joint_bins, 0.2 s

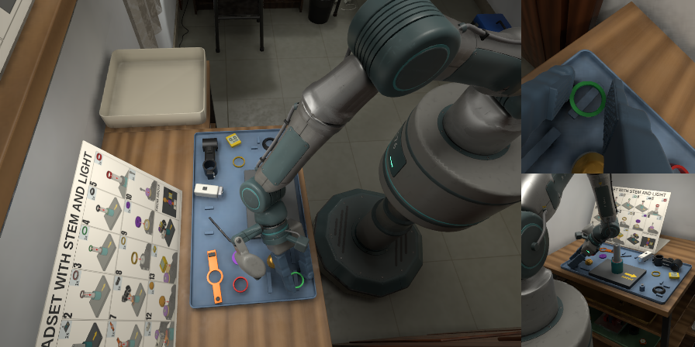R joints -31 60 98 66 52 17, 393 428 28, -44 58 -69, 71 69 13, 36. Torso joints 263. Camera 464 571 801, 8 -48 -88, -98 -22 3

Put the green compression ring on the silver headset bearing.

128 124 130 127 129 130 68 128
